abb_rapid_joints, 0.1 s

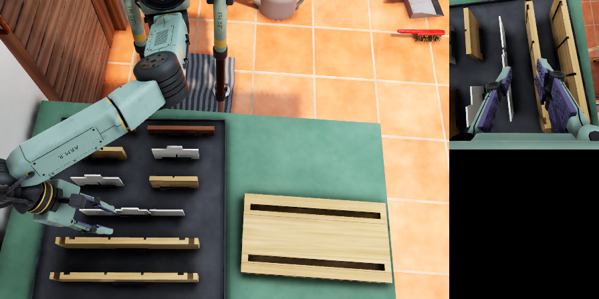R joints -15 121 102 68 82 116 -130, 799 -75 158, 4 55 -83, 100 -7 0, 38. Torso joints 595. Base. Camera 977 191 1048, -38 -1 -93, -7 100 2
MoveAbsJ [-14.6,120.8,101.8,67.5,82.4,115.6,-130.0], vmax, fine, tool0;
g_MoveTo 37.6;
Set_torso [594.9];
Set_base [0.0,0.0,0.0];

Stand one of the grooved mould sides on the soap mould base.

MoveAbsJ [-10.1,120.7,111.4,59.7,82.2,115.4,-128.4], vmax, fine, tool0;
Set_torso [593.9];
Set_base [-0.1,0.0,0.0];
